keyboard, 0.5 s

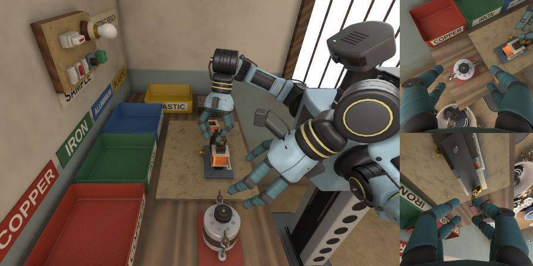R 61 394 540, -9 94 -32, 92 -5 -39, 20, tips 18 -19 131, 19 17 131, -19 18 131, -19 -18 131. L 110 310 288, -46 85 25, 47 0 88, 81, tips 19 49 131, 19 -48 131, -19 -48 131, -19 48 131. Base. Camera 564, 2 58 81, 100 -4 0

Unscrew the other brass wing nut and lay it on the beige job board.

R> d20 f4 w8 i13 e22 l7 thumb 0 2 0 index 0 -2 0 middle 0 -1 1 ring 0 2 0
